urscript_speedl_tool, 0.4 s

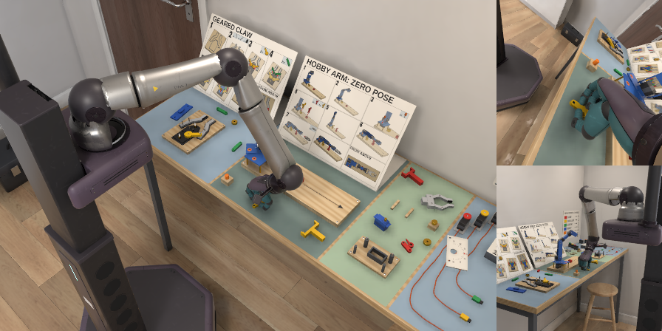R -2 1253 1044, 0 100 0, -69 0 73, 1, tips 18 34 105, 18 58 107, 6 44 71, -10 40 63, -21 39 57. Base. Camera 1248, -2 72 70, 100 3 0

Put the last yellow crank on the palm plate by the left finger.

speedl(in_tool([-0.001, 0.000, -0.032, 0.00, 0.00, 0.00]), a=5)
rq_move(255)
set_thumb([-0.001, 0.003, 0.002])
set_index([0.000, -0.003, 0.001])
set_middle([0.000, 0.000, -0.010])
set_ring([0.000, 0.000, -0.007])
set_little([-0.001, 0.001, -0.006])
set_base([0.000, 0.000, 0.000])
